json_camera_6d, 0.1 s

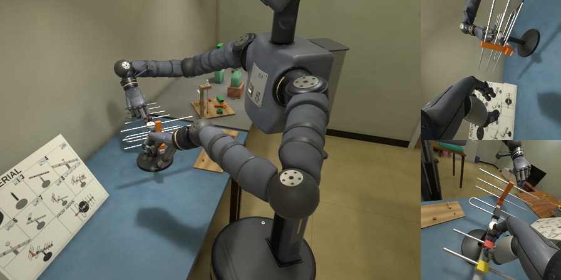R -262 -90 1243, 21 77 60, 34 52 -79, 14, tips 14 31 125, 24 59 126, 6 61 126, -9 40 60, -21 40 55. L -181 69 907, -60 76 25, 51 60 -61, 28, tips 15 -25 124, 24 -68 126, 6 -68 125, -10 -40 66, -21 -39 59. Camera 792, 0 -84 -55
{"right": {"position": [-0.262, -0.090, 1.243], "rotation": [0.917, -0.371, 0.147, 0.336, 0.520, -0.786], "gripper": 0.014, "thumb": [0.014, 0.031, 0.125], "index": [0.024, 0.059, 0.126], "middle": [0.006, 0.061, 0.126], "ring": [-0.009, 0.040, 0.060], "little": [-0.021, 0.040, 0.055]}, "left": {"position": [-0.181, 0.069, 0.907], "rotation": [0.616, 0.234, 0.753, 0.514, 0.605, -0.608], "gripper": 0.028, "thumb": [0.015, -0.025, 0.124], "index": [0.024, -0.068, 0.126], "middle": [0.006, -0.068, 0.125], "ring": [-0.010, -0.040, 0.066], "little": [-0.021, -0.039, 0.059]}}

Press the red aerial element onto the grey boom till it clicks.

{"right": {"position": [-0.262, -0.095, 1.239], "rotation": [0.917, -0.371, 0.146, 0.336, 0.520, -0.785], "gripper": 0.013, "thumb": [0.014, 0.031, 0.124], "index": [0.023, 0.060, 0.126], "middle": [0.006, 0.061, 0.125], "ring": [-0.009, 0.040, 0.061], "little": [-0.021, 0.040, 0.055]}, "left": {"position": [-0.181, 0.070, 0.907], "rotation": [0.615, 0.234, 0.753, 0.514, 0.605, -0.608], "gripper": 0.028, "thumb": [0.015, -0.026, 0.124], "index": [0.024, -0.069, 0.126], "middle": [0.006, -0.068, 0.125], "ring": [-0.010, -0.040, 0.066], "little": [-0.021, -0.039, 0.059]}}
